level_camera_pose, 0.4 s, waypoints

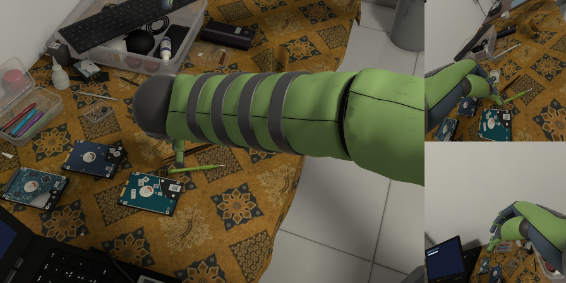R -83 440 657, -63 37 -68, -77 -29 56, 30, tips 15 19 147, 23 64 144, 6 64 144. L -60 652 501, 0 100 -2, 16 -2 -99, 2, tips 17 -29 146, 15 -57 144, 6 -34 82. Camera 1453, 0 78 63, 100 0 0
R479610414437537432423471556030t500500500i500500500m500500500 L485663375500600498516498401002t500500500i500500500m500500500

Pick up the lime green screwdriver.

R482609410445535424417464543030t500498500 L485663375500600498516498401001t499505498
